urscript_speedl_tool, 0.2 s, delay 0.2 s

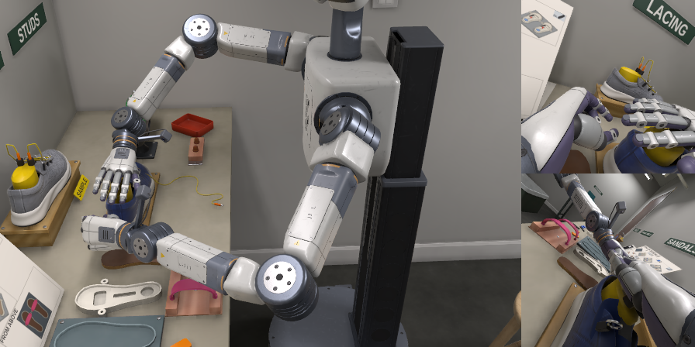R -351 787 1086, -8 88 -46, 8 -46 -89, 28, tips 55 104 74, 26 140 101, 5 153 102, -17 145 97, -40 123 85. L -391 773 1004, -31 41 86, 95 18 26, 6, tips 15 -32 124, 15 -62 125, 6 -43 74, -10 -40 66, -21 -39 59. Base. Camera 870, -1 54 84, 100 1 0

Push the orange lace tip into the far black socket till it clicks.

speedl(in_tool([-0.003, 0.012, -0.021, 0.00, 0.00, 0.00]), a=5) # right
rq_move(181) # right
set_thumb([0.000, 0.000, 0.000]) # right
set_index([0.000, 0.000, 0.000]) # right
set_middle([0.000, 0.000, 0.000]) # right
set_ring([0.000, 0.000, 0.000]) # right
set_little([0.000, 0.000, 0.000]) # right
speedl(in_tool([0.000, 0.000, 0.000, 0.00, 0.00, 0.00]), a=5) # left
rq_move(240) # left
set_thumb([0.000, 0.000, 0.000]) # left
set_index([0.000, 0.000, 0.000]) # left
set_middle([0.000, 0.000, 0.000]) # left
set_ring([0.000, 0.000, 0.000]) # left
set_little([0.000, 0.000, 0.000]) # left
set_base([0.000, 0.000, 0.00])
